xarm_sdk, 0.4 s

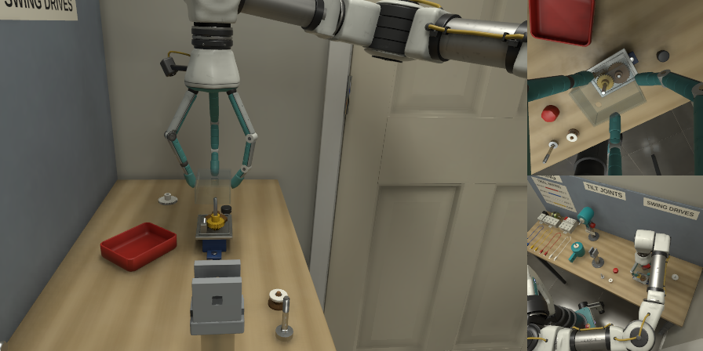R 581 -30 123, 0 0 -100, -35 -94 0, 57, tips 0 -36 199, 27 17 199, -32 18 199. Base. Camera 174 432 361, 52 -78 -36, -82 -56 3
arm.set_servo_cartesian([580.7, -29.8, 122.6, -179.9, -0.2, -20.6])
arm.set_gripper_position(279)
arm.move_thumb(0.0, -36.0, 198.6)
arm.move_index(27.4, 17.1, 199.0)
arm.move_middle(-32.1, 18.5, 199.3)
base.move(0.0, 0.0, 0.0)

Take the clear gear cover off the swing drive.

arm.set_servo_cartesian([568.8, 39.1, 131.4, -180.0, -0.2, -20.6])
arm.set_gripper_position(206)
arm.move_thumb(0.0, -22.0, 196.6)
arm.move_index(11.4, 7.2, 195.1)
arm.move_middle(-13.2, 6.5, 194.3)
base.move(0.0, -0.1, 0.0)
